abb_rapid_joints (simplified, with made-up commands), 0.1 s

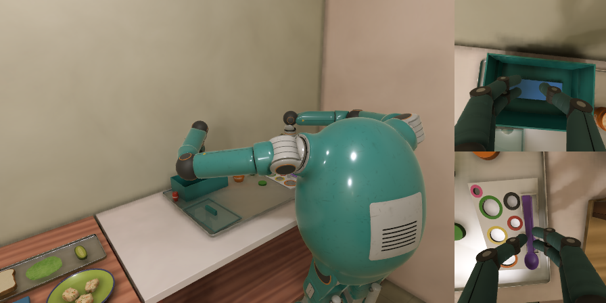R joints 85 31 -67 78 -100 91 -42, 511 -37 74, 3 0 -100, 26 -97 1, 7, tips 0 -13 145, 12 11 147, -12 11 146. L joints 47 73 -28 93 -117 83 -43, 543 458 120, 39 15 -91, 37 -93 1, 28, tips 0 23 145, 12 -22 147, -12 -22 147. Torso joints 485. Base. Camera -783 638 689, 90 -24 -35, -28 -96 -6
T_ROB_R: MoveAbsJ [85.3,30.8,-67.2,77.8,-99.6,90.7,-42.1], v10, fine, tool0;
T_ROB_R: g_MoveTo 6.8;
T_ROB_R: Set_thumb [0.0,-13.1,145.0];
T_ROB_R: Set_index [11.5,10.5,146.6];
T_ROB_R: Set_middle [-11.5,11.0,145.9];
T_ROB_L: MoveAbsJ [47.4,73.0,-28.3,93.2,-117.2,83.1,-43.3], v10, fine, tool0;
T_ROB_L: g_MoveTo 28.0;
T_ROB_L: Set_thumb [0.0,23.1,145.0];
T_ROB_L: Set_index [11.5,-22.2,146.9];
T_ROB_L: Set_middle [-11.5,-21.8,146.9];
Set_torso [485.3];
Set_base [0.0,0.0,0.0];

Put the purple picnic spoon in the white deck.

T_ROB_R: MoveAbsJ [84.0,29.9,-68.2,76.9,-100.6,89.2,-42.5], v150, fine, tool0;
T_ROB_R: g_MoveTo 0.0;
T_ROB_R: Set_thumb [0.0,-2.4,140.7];
T_ROB_R: Set_index [11.5,2.2,143.3];
T_ROB_R: Set_middle [-11.5,3.1,142.9];
T_ROB_L: g_MoveTo 27.9;
T_ROB_L: Set_thumb [0.0,23.1,145.1];
T_ROB_L: Set_index [11.5,-22.1,147.1];
T_ROB_L: Set_middle [-11.5,-22.1,147.0];
Set_base [0.0,-0.1,0.0];
